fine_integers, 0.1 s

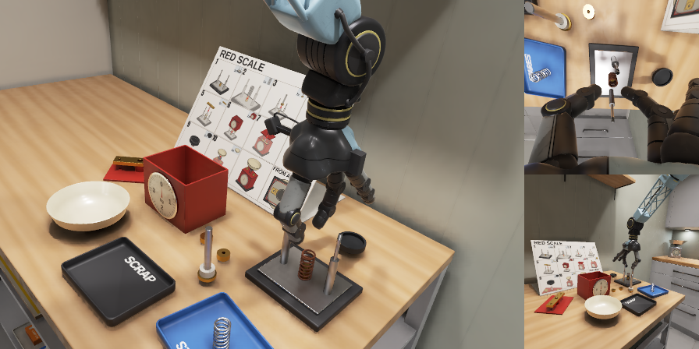R 619 -463 132, 3 0 -100, 91 -40 3, 33, tips 0 -30 176, 30 124 157, 0 27 178, -30 125 157. Camera 72 -541 514, 84 25 -49, 34 -94 9
61907,-46286,13207,26146,17061,418,3306,0,-2959,17573,3034,12414,15725,0,2676,17758,-3034,12451,15712

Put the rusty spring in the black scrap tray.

62216,-47174,11336,26169,16873,371,3321,0,-2937,17567,3034,12357,15781,0,2645,17751,-3034,12493,15731
